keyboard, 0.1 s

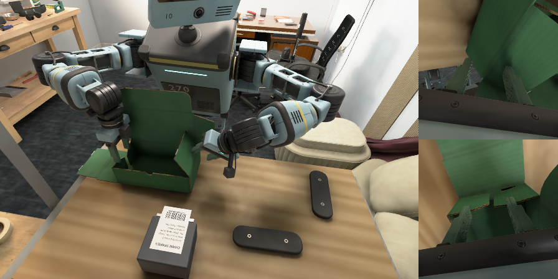R -278 526 523, 0 100 -1, 20 1 98, 56. L -6 501 499, -54 74 40, -82 -57 -7, 50. Base. Camera 627, 2 66 75, 100 -3 0

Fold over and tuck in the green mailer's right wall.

R> z2 L> a6 f2 w2 l1
